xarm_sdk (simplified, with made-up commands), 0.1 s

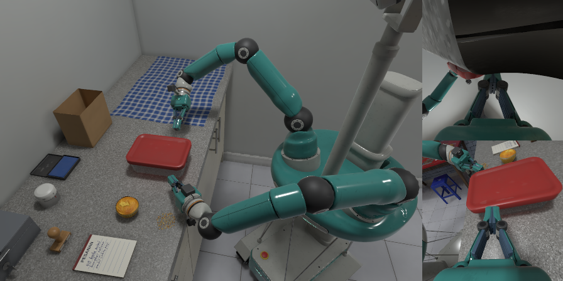R 472 -448 98, 59 68 -43, 67 -71 -21, 0. L 601 -248 56, 1 -99 -14, 99 -1 14, 0. Camera 809 305 759, -41 -62 -67, -83 56 0
right.set_servo_cartesian([471.8, -448.3, 98.3, -154.1, -61.8, 20.2])
right.set_gripper_position(0)
left.set_servo_cartesian([601.1, -248.4, 55.9, 135.4, 78.6, 45.7])
left.set_gripper_position(0)

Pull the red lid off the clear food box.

right.set_servo_cartesian([466.3, -450.3, 69.0, -146.8, -72.0, 22.6])
left.set_servo_cartesian([601.6, -248.0, 56.0, 135.5, 78.6, 45.8])
left.set_gripper_position(1)
